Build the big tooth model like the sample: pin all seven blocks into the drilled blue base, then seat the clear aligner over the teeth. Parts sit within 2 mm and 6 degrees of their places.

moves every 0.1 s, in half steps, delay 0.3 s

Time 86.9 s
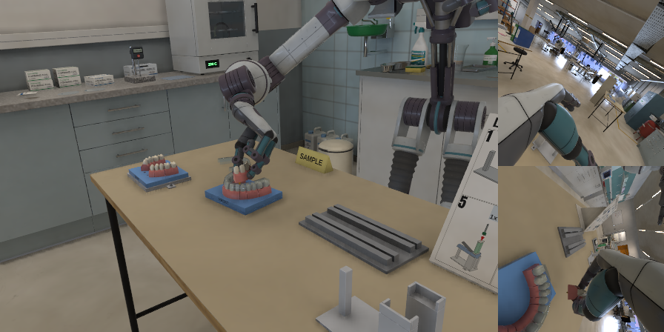C520 R492585482457577453574500433011t521534653i524576655m509555579e515548630 L582497412410539519522504597119t521513652i530370654m506370654e709562464

R414502561500560502500e539536520
R412502562500560502500e540542508
R410502562500560502500e540544494
R410504562502562502500 L500500500
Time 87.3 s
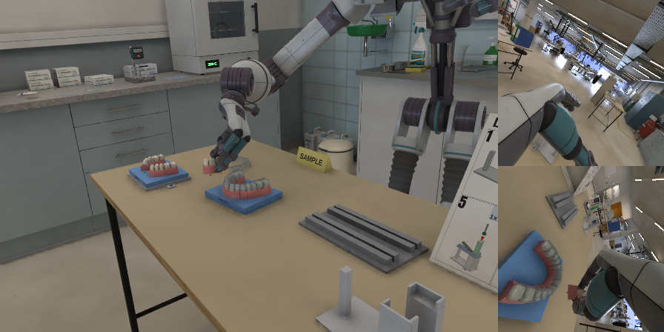C520 R474585497441577475539500408011t521534653i524576655m509555579e519550641 L582497412410539519522504597119t521513652i530370654m506370654e709562464

R408500562502562502500
R410504562502562502500
R410502562502562502500
R410502560502562502500
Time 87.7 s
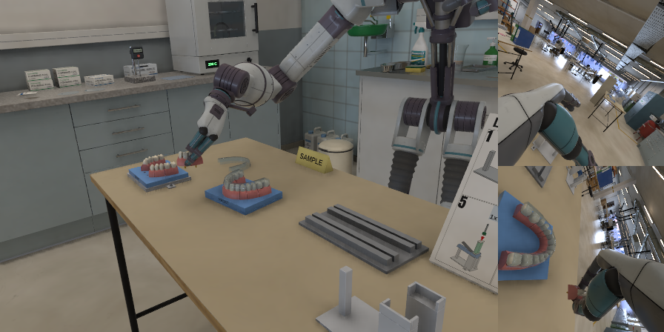C520 R454585511437577502496499400011t521534653i524576655m509555579e527558641 L582497412410539519522505597119t521513652i530370654m506370654e709562464

R408504560502560502500
R408504560502560502500
R410506560504558501500
R423512550504552501500
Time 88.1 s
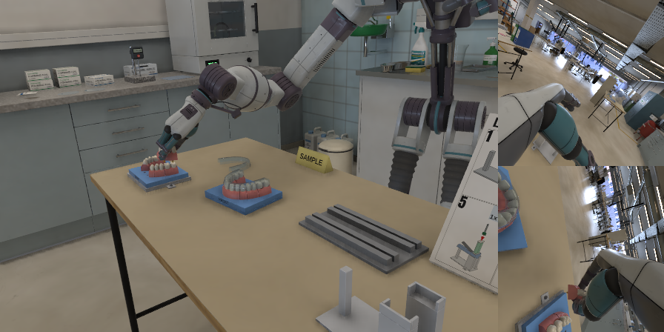C520 R435585526444578529453499412011t521534653i524576655m509555579e530563632 L582497412410539519522505597119t521513652i530370654m506370654e709562464

R439518541502542502500
R463524526502526500500
R480522513502514500500
R493516505
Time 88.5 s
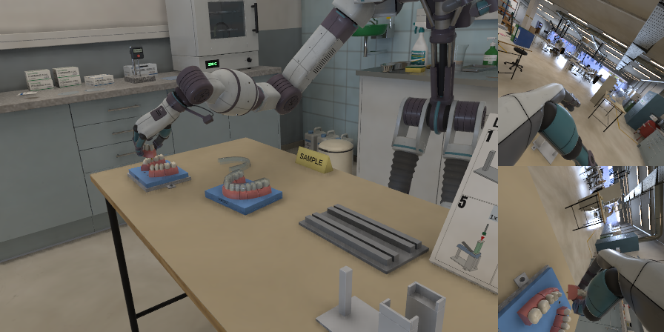C520 R418587540460578549422500437011t521534653i524576655m509555579e528564619 L582497412410539519522505597119t521513652i530370654m506370654e709561464

R498508500502502502500t501507498i501493498m500501499
Ri501494498
Rt501504499i501496499m500500501
Rm500499504
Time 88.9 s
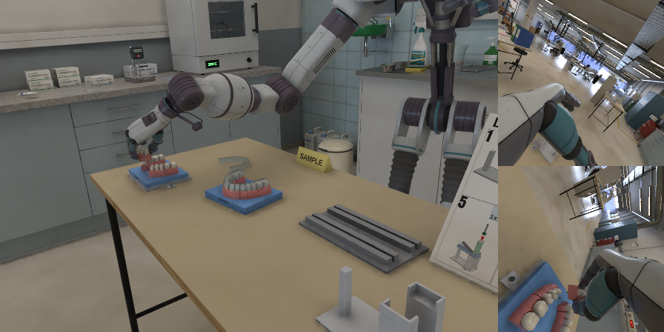C520 R414590543465577553417500445011t521534653i524576655m509555579e527563614 L582497412410539519522504597119t521513652i530370654m506370654e709562464

hold
R500504500m500499504
R498510498498504502500
R495520497498506502500
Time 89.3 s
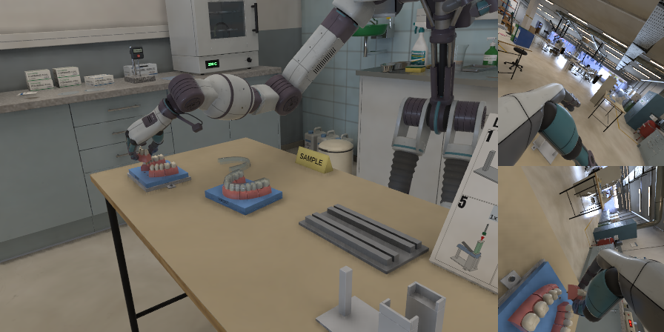C520 R414590543465577554416500445012t522534653i524577655m509555581e528563613 L582497412410539519522504597119t521513652i530370654m506370654e709562464

R495526497498506502500
R498526498
R502524500500500500500
R504520501
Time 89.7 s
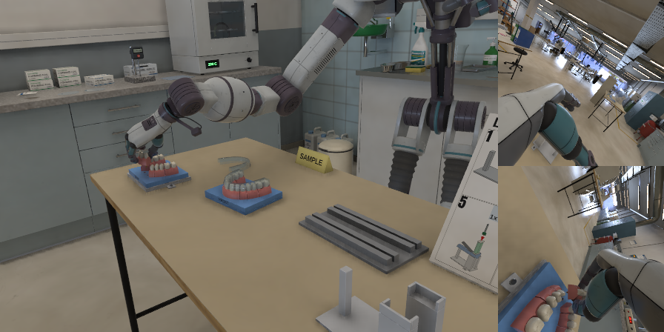C520 R413594542466577554415499448011t522534653i524577655m509554584e528564612 L582497412410539519522504597119t521513652i530370654m506370654e709562465

R504514501
R502510502
R500508500
R500510500
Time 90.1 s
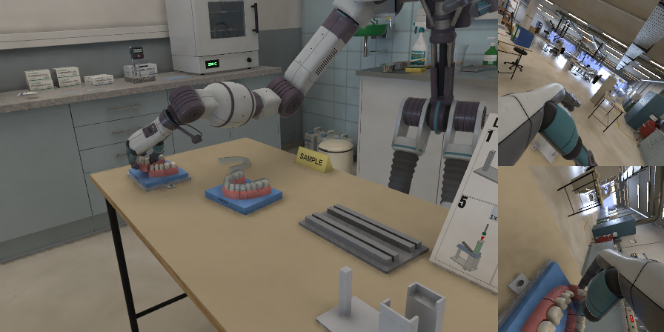C520 R414598543466577554414499448011t522534653i524577655m509554584e529565611 L582497412410539519522505597119t521513652i530370654m506370654e709562464

hold
R502502500
hold
hold
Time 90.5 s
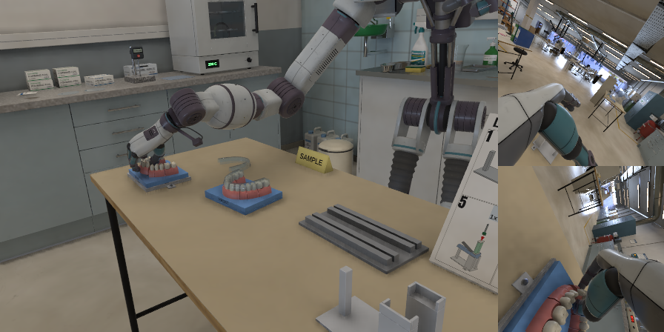C520 R414600543466577554415499448011t522534653i524577655m509554584e530566611 L582497412410539519522504597119t521513652i530370654m506370654e709562464

R500510500
R500516500t501503499i500497499
R500512500t500501500i500499500
Rt500499500i501500500
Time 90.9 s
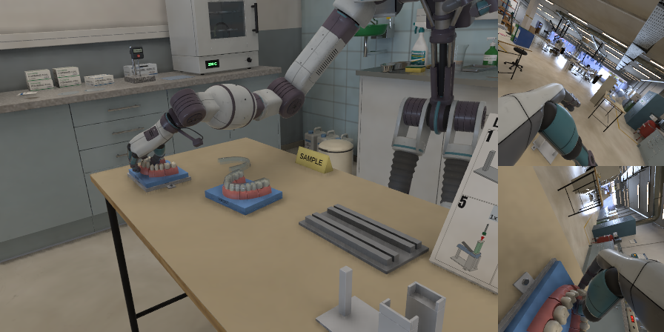C520 R414601543466577554415499448011t522534653i524577655m509554584e530566612 L582497412410539519522505597119t521513652i530370654m506370654e709562464

Ri500501500
Rt501499500
R500500500i499501500
Rt501497500i500503500
Rt500493500i499508499m500500502
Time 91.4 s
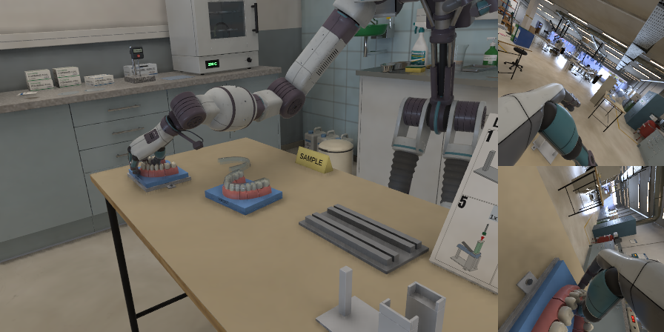C520 R414603543466577554415499448013t521533653i524578655m509554584e531566611 L582497412410539519522504597119t521513652i530370654m506370654e709562464

Rt500493500m500499504
Rt500497500m500500506
R500496500t500501500m500500506
R500476500t500503500m500500503
R502452500t500503500i500499500m500500502
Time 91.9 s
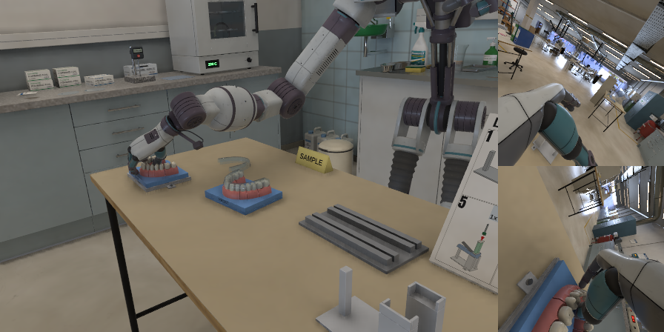C520 R414603543466577554415499448022t521527653i523585655m509554586e531566611 L582497412410539519522504597119t521513652i530370654m506370654e709562464

R509434503498494498500t500503500
R517432506497488496500
R520452509497488496500
R519480507495488497500
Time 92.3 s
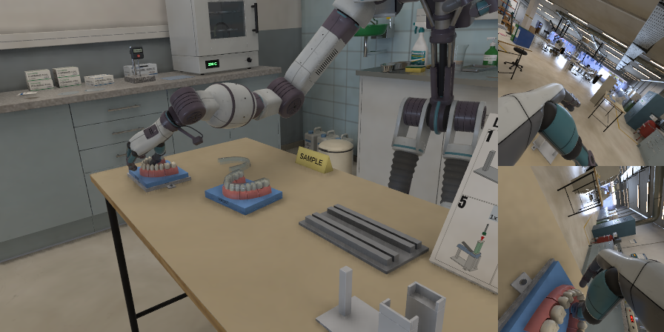C520 R414597543466577554415499448021t522529653i523586654m509554592e530565612 L582497412410539519522505597119t521513652i530370654m506370654e709562464

R513498504
Rm499500501
R498500500500500500500
hold
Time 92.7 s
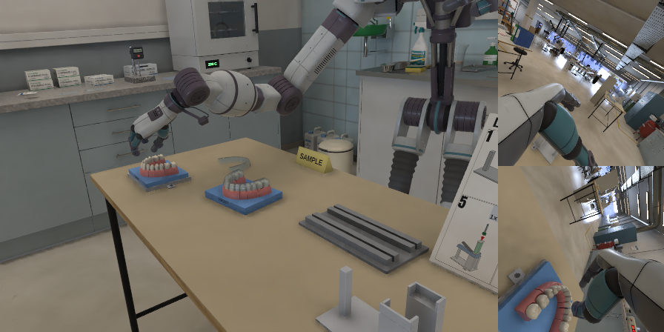C520 R418587543463579548420499440019t522530653i523586654m509554592e530565619 L582497412410539519522504597119t521513652i530370654m506370654e709562465

R500500500
Rt499495501i500507502m500501505
Rt499482503i500519503m499503523
Rt500470502i504534501m498528550
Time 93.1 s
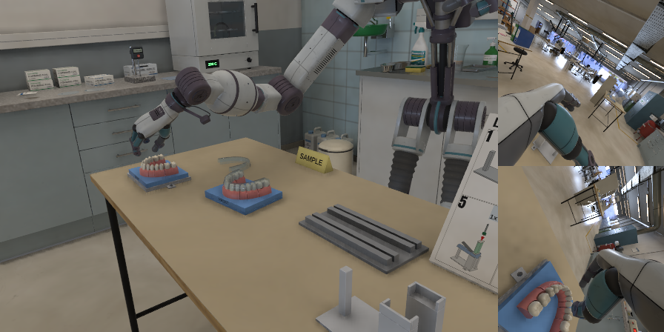C520 R418587544462579548420499440019t522530653i523586654m508554593e530565620 L582497412410539519522504597119t521513652i530370654m506370654e709562464

Rt501467498i504533497m498566553
Rt501474496i503522496m499562534
Ri504510497m500540509
Rm500520500
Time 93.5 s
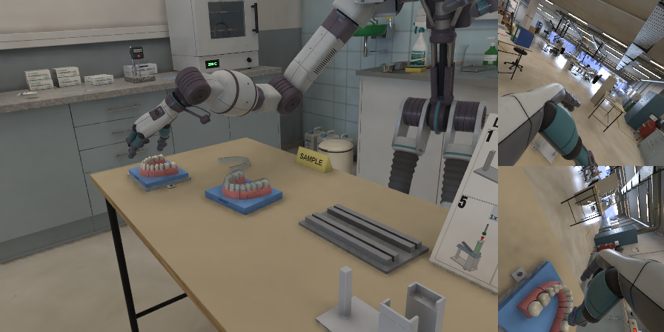C520 R418587544462579548420499440064t521507656i525614657m507568634e530565619 L582497412410539519522504597119t521513652i530370654m506370654e709562464

hold
hold
R510500502498492498500t500502501i501501500m500496500
R523498507497484496500t500505501i500497500m500491500
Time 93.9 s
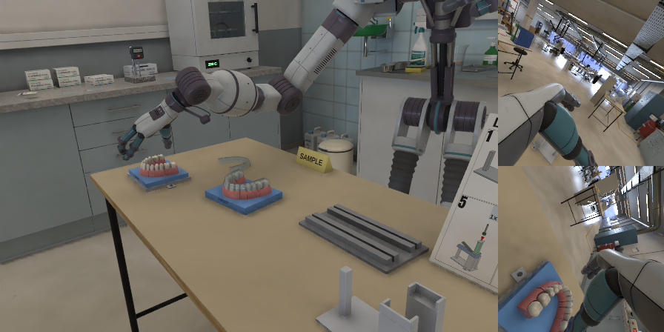C520 R418587544462579548420499440119t522487652i529625655m506626655e530565619 L582497412410539519522504597119t521513652i530370654m506370654e709562464

R539498514493474493500t500508501i500494499m500488500
R553498518490464489500t499510501i500491499m500489500
R568498524490454485500t500511500i500491499m500489500
R579496525489446481500t500508500i500491500m500489500
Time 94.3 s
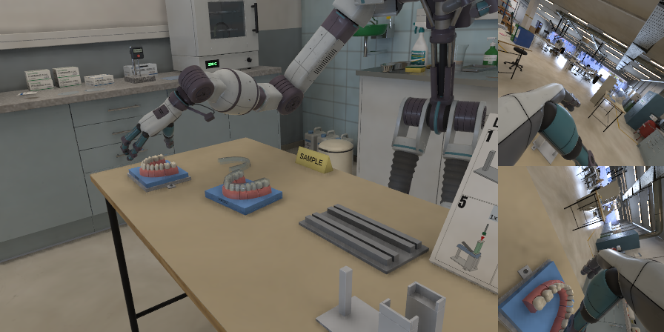C520 R421587544460581543425499433113t522489653i530622655m506622655e531565623 L582497412410539519522504597119t521513652i530370654m506370654e709562464

R581496526489444479500i500490500m500489500
R581496526491442477500t499502498i500489500m500489500
R580498524492442477500t500505500i500489500m500489500
R578496523496444474500t500508500i500489500m500489500
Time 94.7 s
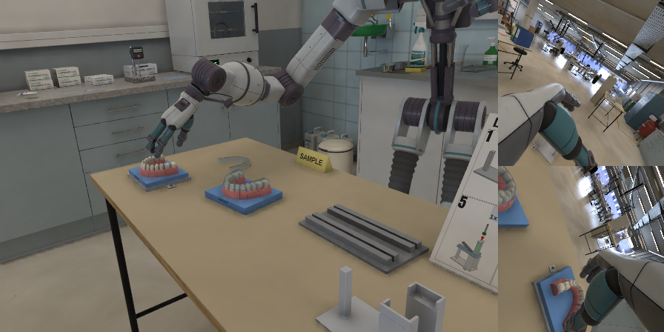C520 R436586548457587522453499412086t522503654i530610654m506608655e534563645 L582497412410539519522504597119t521513652i530370654m506370654e709562465

R578498523498444474500t500510500i500490500m500489500
R576496523500442474500t500511500i500489500m500490500e484450543
R578498523502442475500t500511500i500490500m500495500
R578498521504442475500t500511500i500495500m500495500
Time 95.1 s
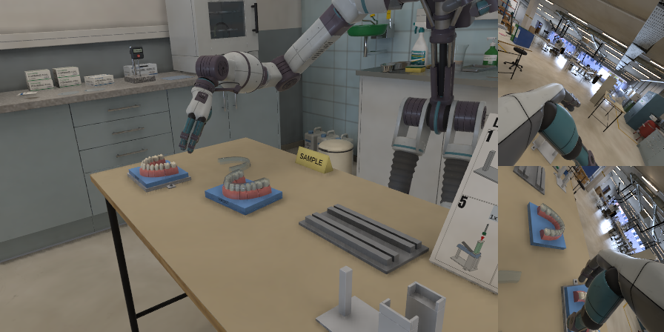C520 R454586552465594502494500400066t522509653i530596655m506594655e534551667 L582497412410539519522505597119t521513652i530370654m506370654e709562465

R578500519509442476500t500511500i500497500
R575504517511444478500t500511500i500498500m500498500
R575518517513444478500t500502500i500496500m500498500
R573536515515448480500t499500500i500499500m499500500
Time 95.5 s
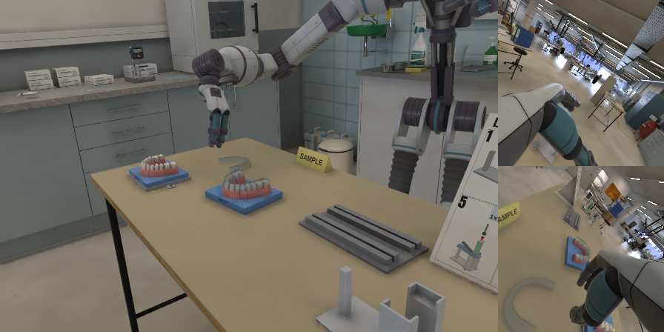C520 R472585555482598493536500407043t522522653i530586655m506585655e531541674 L582497412410539519522504597119t521513652i530370654m506370654e709561465

R554554510512460486500t500502500m500501500
R533566507507476491500i500500499m500500499
R517556504503488495500t501506499i500497499m500498499
R506534501t500501500i500501500m500500501
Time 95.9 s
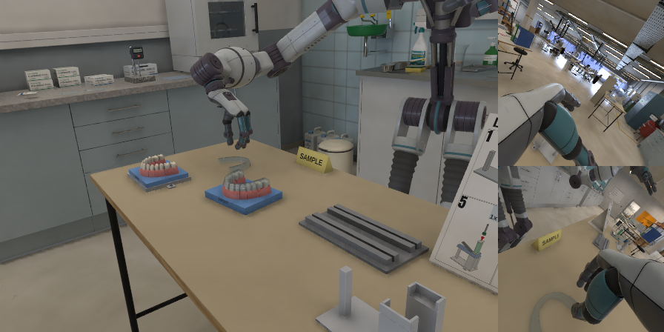C520 R488591559497600497569500427036t521527653i530583655m506584655e526538671 L582497412410539519522504597119t521513652i530370654m506370654e709561465

R500514500t500501500m500501501
R500506502
hold
hold
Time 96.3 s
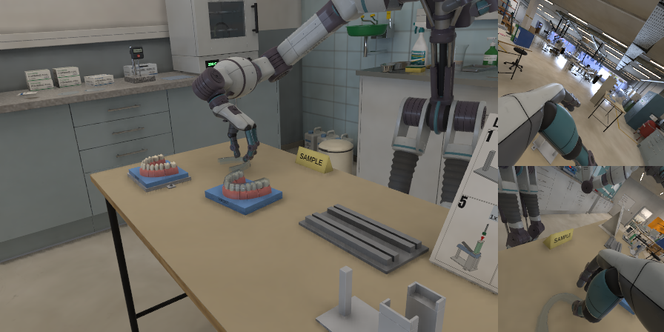C520 R491601559499600499575500433031t522532653i530583654m506584655e526541668 L582497412410539519522505597119t521513652i530370654m506370654e709561464

R500528500
R500550500
R502542500
R498514498
hold
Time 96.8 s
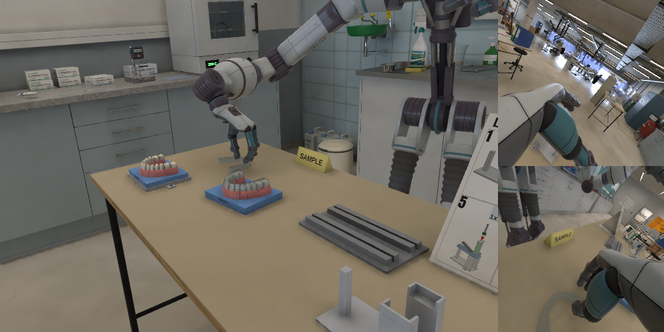C520 R491603559499600499574500433032t522532653i530584654m506584655e527542668 L582497412410539519522505597119t521513652i530370654m506370654e709561465

hold
Rt499502500m500497499
Rt500505500i500496500m500494499
hold
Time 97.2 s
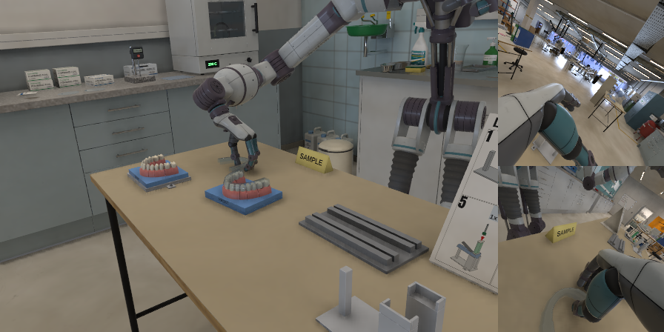C520 R491608559499600499574500433032t522532653i530584654m506584655e528544666 L582497412410539519522505597119t521513652i530370654m506370654e709561465

Rt500505500i500496500m500496500
Rt500504500i500496500m500496500
Rt500504500i500496500m500496500
Rt500504500i500496500m500496500
